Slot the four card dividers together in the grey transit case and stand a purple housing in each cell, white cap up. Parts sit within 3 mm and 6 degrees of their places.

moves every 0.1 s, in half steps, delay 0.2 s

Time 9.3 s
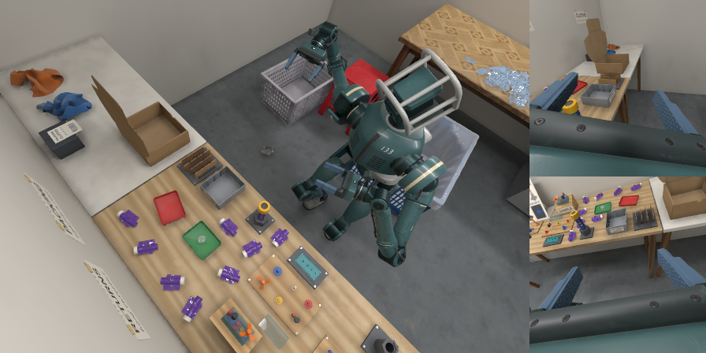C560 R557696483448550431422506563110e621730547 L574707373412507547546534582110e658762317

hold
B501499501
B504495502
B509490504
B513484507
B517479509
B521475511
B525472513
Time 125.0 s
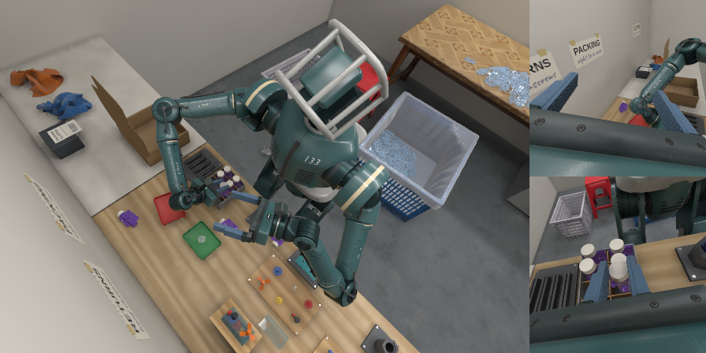C560 R490749379561551561571499430027e440685410 L493668318405507530530534589110e585723279

R499520499
R500514500e501500493
hold
hold
hold
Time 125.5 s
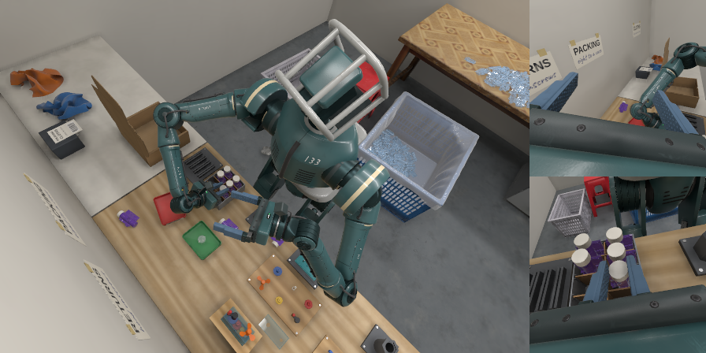C560 R489756379561551561571499430027e441688408 L493668318405507530530534589110e585723279

R500502500500500500518
hold
hold
hold
R496488493499504501500
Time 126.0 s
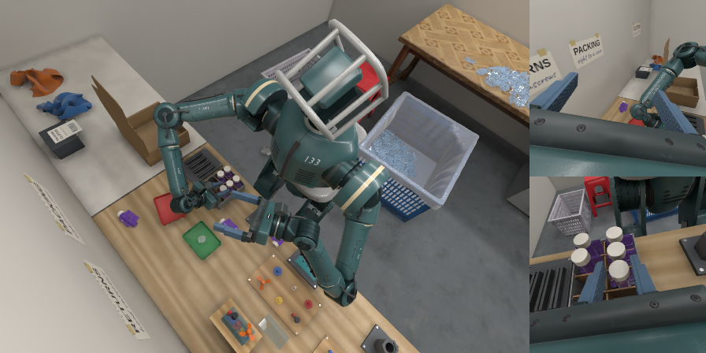C560 R489756379561551561571499430044e441688408 L493668318405507530530534589110e585723279

R488466483497512503500
R485458475496522507500
R488466472495530509500
R492482473493532510500
R495492473492534512500
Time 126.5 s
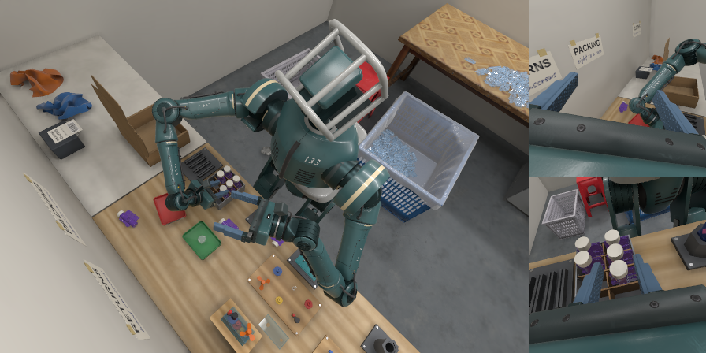C560 R488751376565553554565499424045e440685411 L493668318405507530530534589110e585723279

R499502475492536512500
R501506476495536511500
R502510477495536511500e499490527
R501510476496536513500
R501512479496536513500
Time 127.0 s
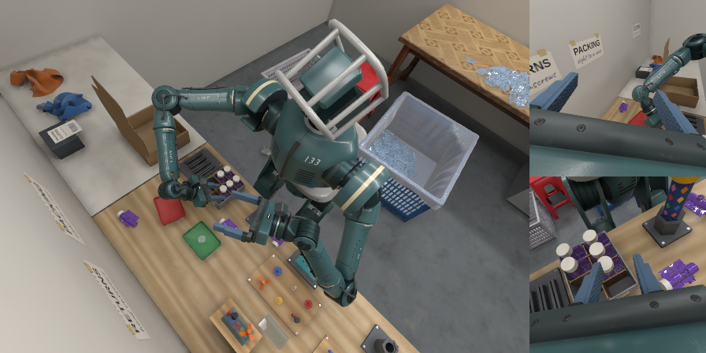C560 R487749368572564527535499406045e439681422 L493668318405507530530534589110e585723279

R499512480499534513500
R498512479499534513500
R499512477499536513500
R498512479500536514500
R498512479500536514500
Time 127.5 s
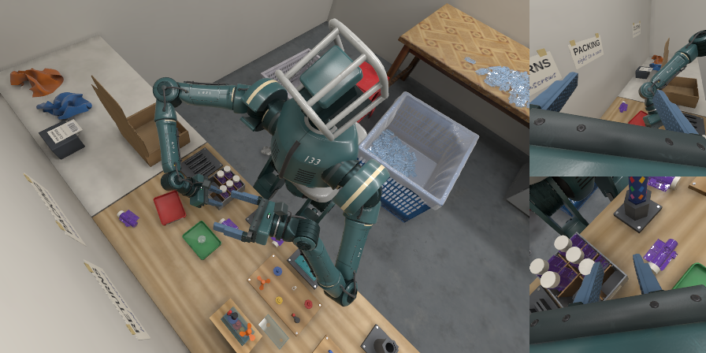C560 R487752363569572505508500400045e439680428 L493668318405507530530534589110e585723279

R498512479502536513500
R497512480503536514500
R495512482503534514500e500480500 Le499500499
R495512482505534513500
R498512482506536511500
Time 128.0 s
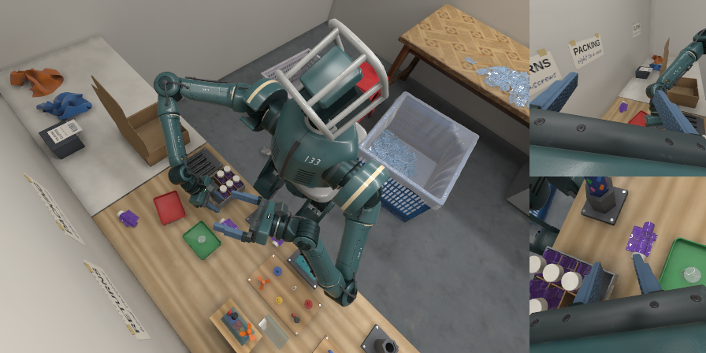C560 R486755357558580485475500403045e440678432 L493668318405507530530534589110e585723279

R498512482507536512500
R497510483507536512500e498494490
R495510485507534510500e500506489
R495512487506530508500e500516492
R497510489506526508500e498514493
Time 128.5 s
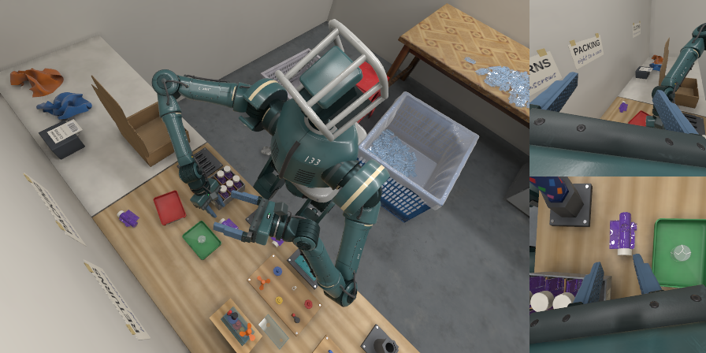C560 R485758353541587473446500416045e439674429 L493668318405507530530534589110e585723279

R498506493504518504500e500506492
hold
hold
hold
R503528500501500501500
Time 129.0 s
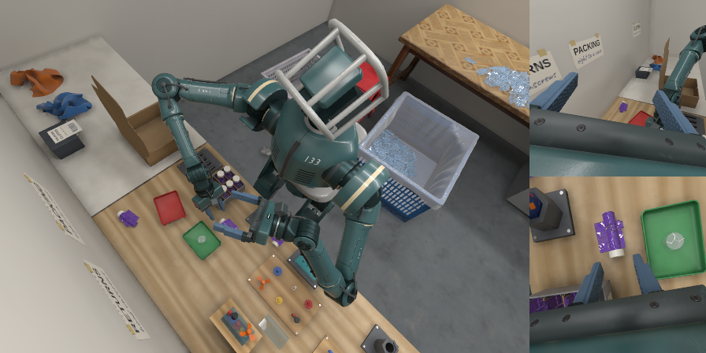C560 R485760350532590470431500427045e439676428 L493668318405507530530534589110e586723279

R507554498
R511562497501498501500
R510554495
R508544494
R507534496
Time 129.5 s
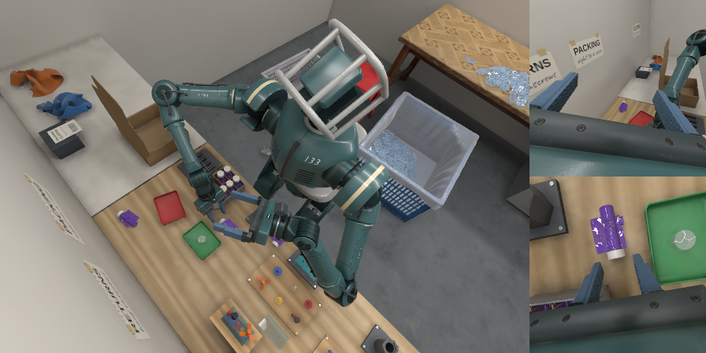C560 R487770350531591471432500427045e439682422 L493668318405507530530534589110e586723279

R504518496
R501506499
hold
R500502500500500500460
R500502500500500500460
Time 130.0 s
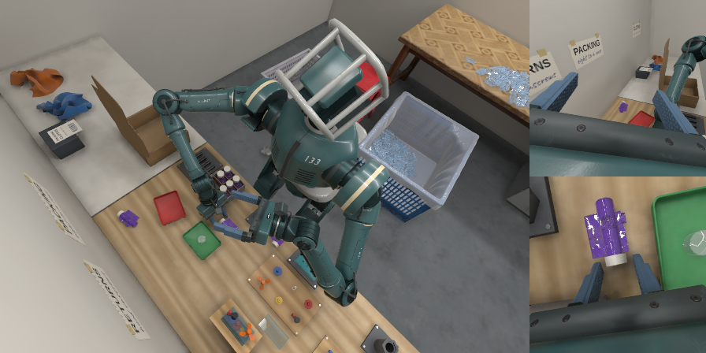C560 R488776349531591471432500427045e439684420 L493668318405507530530534589110e586723279

R499502499500500500460
R496502496499502501466
hold
R500502500
hold
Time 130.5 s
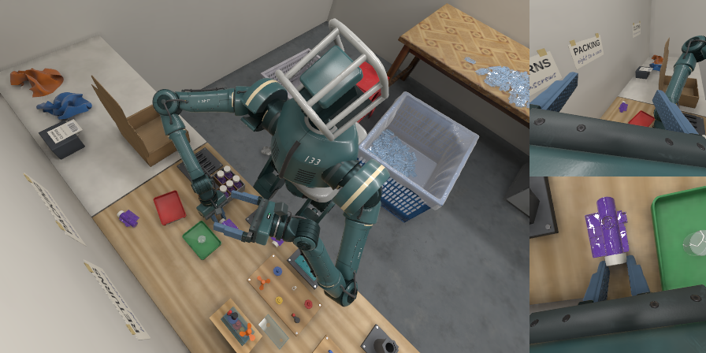C560 R488776349531591471432500427027e439684420 L493668318405507530530534589110e586723279

hold
R500478500503506503500
R499452501506512505500
R495436506509520508500e496460513
R491436516513528509500e498458511
R489444523516532509500e502462507
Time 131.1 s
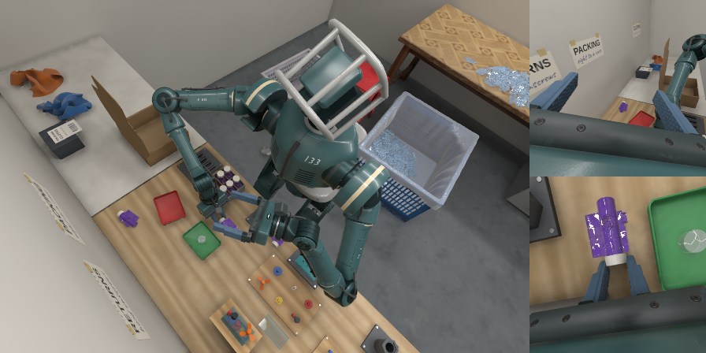C560 R488771349528592472429500430027e439682421 L493668318405507530530534589110e586723279

R490456526517534511500
R487468529519534509500
R487472529520534508500
R487474532520534508500
R488478533519534506500
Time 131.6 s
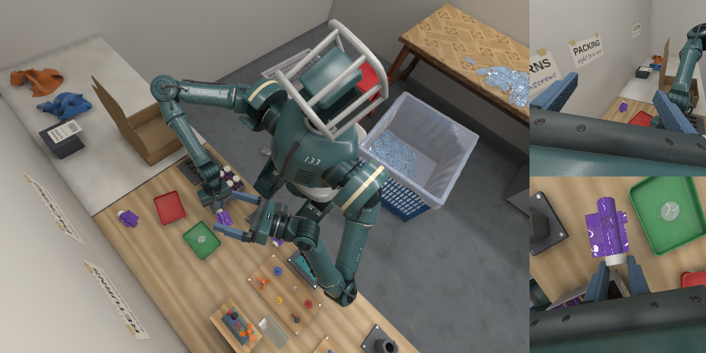C560 R485758355512597479412500453027e439673423 L493668318405507530530534589110e585723279

R488478533520534505500
R490478534521534504500
R491476533521534501500
R491478533521534501500
R491478533520534499500e504480501
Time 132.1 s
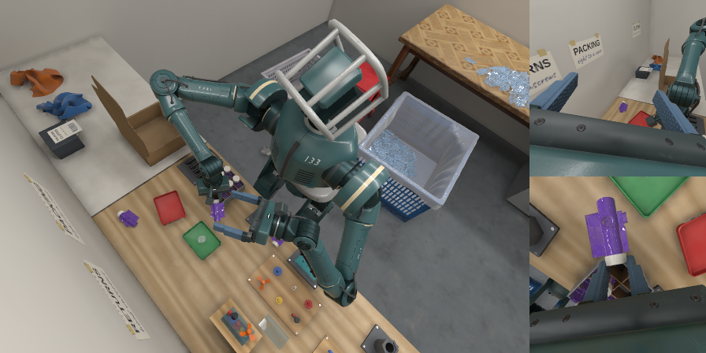C560 R481751364502600496401501485027e440668424 L493668318405507530530534589110e585723279

R491478533521534498500
R491476533521534498500
R491476533520532497500
R494476533520534494500
R494478533520534494500
